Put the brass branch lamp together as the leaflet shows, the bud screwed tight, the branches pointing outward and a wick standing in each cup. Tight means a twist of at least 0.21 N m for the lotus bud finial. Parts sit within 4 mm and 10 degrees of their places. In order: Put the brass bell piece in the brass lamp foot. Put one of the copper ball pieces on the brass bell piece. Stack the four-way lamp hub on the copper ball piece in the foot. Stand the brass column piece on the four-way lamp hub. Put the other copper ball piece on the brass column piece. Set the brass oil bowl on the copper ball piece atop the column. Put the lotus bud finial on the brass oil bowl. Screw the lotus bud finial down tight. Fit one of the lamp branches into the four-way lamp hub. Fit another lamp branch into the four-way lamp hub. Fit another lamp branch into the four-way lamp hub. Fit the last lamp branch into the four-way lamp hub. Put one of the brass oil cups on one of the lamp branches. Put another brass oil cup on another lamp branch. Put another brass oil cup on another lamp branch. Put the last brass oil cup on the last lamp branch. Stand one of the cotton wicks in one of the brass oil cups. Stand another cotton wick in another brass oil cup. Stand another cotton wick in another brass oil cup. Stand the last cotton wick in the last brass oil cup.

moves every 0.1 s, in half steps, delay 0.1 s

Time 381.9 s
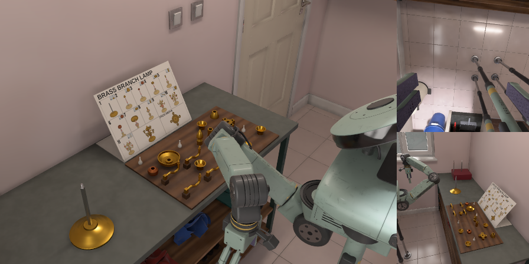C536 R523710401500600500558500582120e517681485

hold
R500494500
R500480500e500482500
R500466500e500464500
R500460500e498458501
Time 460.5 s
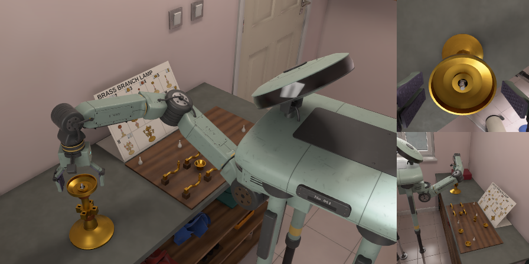C536 R408716473500600499599500512110e478678525

R514456517
R528452534500500500460
R546466561500500500460
R564486582500500500460
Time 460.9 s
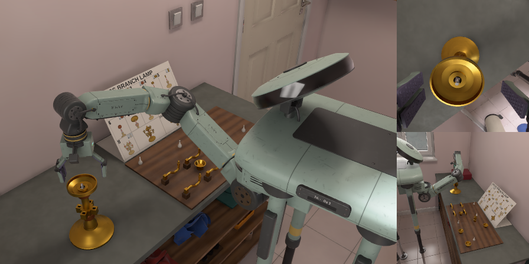C536 R413706478500600499599500512109e485674529

R574504594500498500460
R577516597502498499460
R577524600500500497460
R578526602500500497466
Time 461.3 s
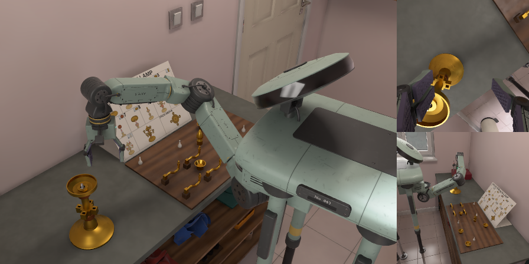C536 R428708499499600500599501512077e504678545

R578526599
R578528599
R578528599
R578528599500498500500e610508522
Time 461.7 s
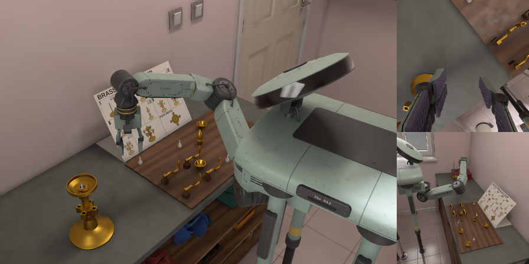C536 R445713520499600500599501512048e524685557

R577528600e614504514
R577526597e603504505
R577528597500498497500e600504497
R577526597e590514495
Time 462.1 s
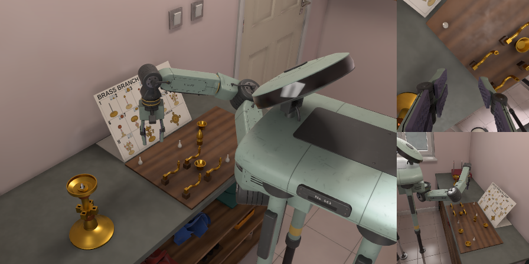C536 R461720542499600499599501514048e549686558

R576524596e580516493
R577528600e581504484
R577528600e575510484
R577526597e559516487
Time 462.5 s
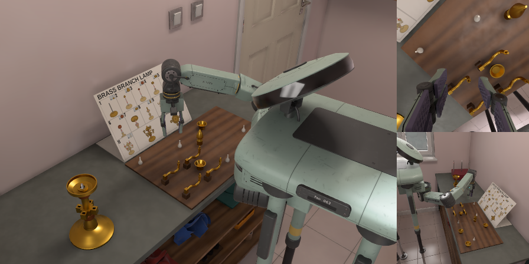C536 R478725564500600499599500514048e566689556

R576530596502498499500e559502479
R574534594e550504482
R567536585e538516489
R554538570
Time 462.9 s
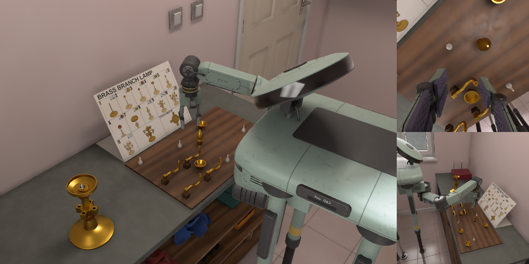C536 R494732585500600499599500515048e577692553

R534536547
R519530526503500500500
R508518509
hold
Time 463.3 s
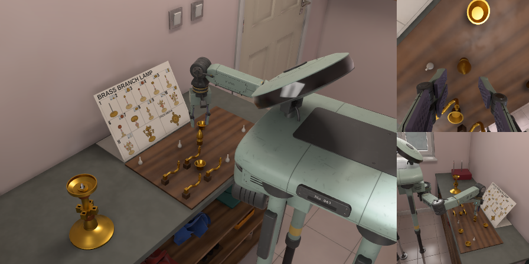C536 R501739594500600500599500515048e580696553

hold
hold
hold
R497512500
